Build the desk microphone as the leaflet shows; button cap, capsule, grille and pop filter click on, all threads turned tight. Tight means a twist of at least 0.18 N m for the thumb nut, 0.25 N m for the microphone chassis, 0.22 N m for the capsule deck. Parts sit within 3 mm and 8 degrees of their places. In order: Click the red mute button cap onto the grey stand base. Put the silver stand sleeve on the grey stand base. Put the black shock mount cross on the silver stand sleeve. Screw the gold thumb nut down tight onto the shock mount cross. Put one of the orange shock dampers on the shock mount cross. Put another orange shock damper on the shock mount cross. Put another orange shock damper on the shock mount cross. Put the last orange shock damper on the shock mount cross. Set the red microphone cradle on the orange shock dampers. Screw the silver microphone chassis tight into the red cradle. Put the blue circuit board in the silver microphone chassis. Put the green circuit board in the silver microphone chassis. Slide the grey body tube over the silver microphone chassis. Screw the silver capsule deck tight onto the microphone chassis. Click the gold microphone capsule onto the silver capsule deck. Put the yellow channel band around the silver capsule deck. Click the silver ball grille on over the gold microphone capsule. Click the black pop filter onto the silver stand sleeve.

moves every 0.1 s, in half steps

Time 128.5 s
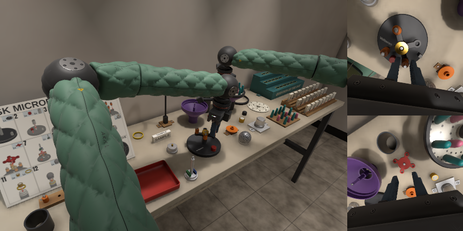C532 R563618482500600500593500537033e668558410 L547628422494600503555501584024e443546357

L500478496
L496458496
L492438494e497478490
L469438482500502500505e477478477
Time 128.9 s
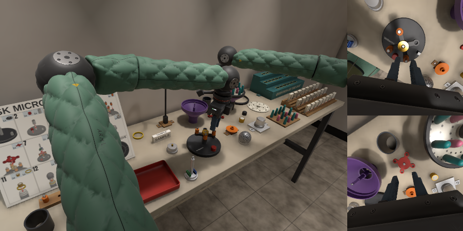C532 R563618482500600500593500537033e668558410 L545618422494600503555501584024e443542355

L436460464500506498500e444494461
L401480448500508498500e412508441
L380494439500510498500e399518428
L374498436498510498500e397524420
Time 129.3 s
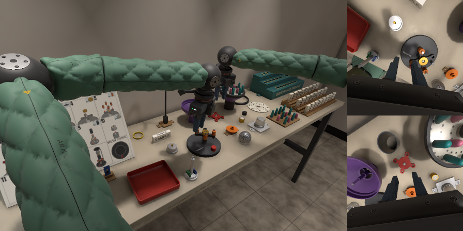C532 R562618482500600500593500537033e667558410 L524615411496600503560500580029e426541341

L374496434498510500500e398524412
L378496433498510500500e404526408
L378498433498510500500e408530401
L374498434498510498500e411536393
